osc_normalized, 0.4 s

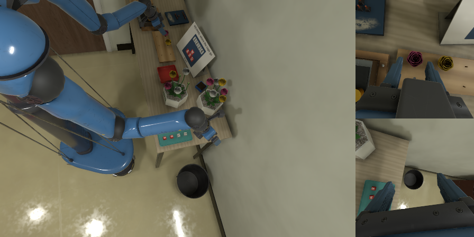R 589 -352 1033, 49 -13 -86, 29 -91 30, 94. L 597 445 873, 53 -4 -85, -7 -100 0, 52. Base. Camera 260 -533 1856, 23 32 -92, 95 -29 14

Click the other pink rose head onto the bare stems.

[0.000, 0.000, 0.000, 0.000, 0.000, 0.000, -1.00, 0.106, -0.009, -0.179, -0.003, 0.002, -0.001, 0.75, 0.000, 0.000, 0.000]
